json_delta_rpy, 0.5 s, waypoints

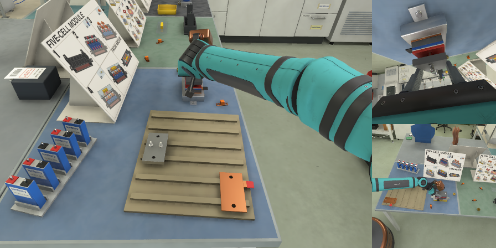R 276 -864 81, -9 -77 -63, 99 -12 0, 57. Base. Camera 424 -61 541, -12 -75 -65, -99 14 2

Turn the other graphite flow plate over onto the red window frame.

{"arm": {"position": {"x": 0.0, "y": -0.6, "z": -10.6}, "grip": 0.41}}
